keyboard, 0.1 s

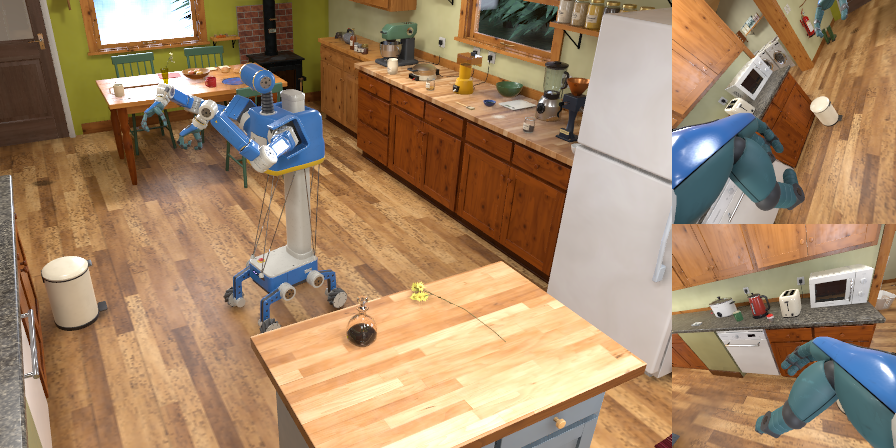R -897 976 2850, 37 64 -67, -92 14 -38, 75, tips 15 2 125, 21 92 125, 4 92 125. L -644 966 2486, 0 100 0, 99 0 -12, 18, tips 17 -24 106, 17 -70 108, 7 -44 74. Base. Camera 1276, 0 47 88, 100 0 0

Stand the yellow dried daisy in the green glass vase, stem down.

R> x1 B 7 8 0.8
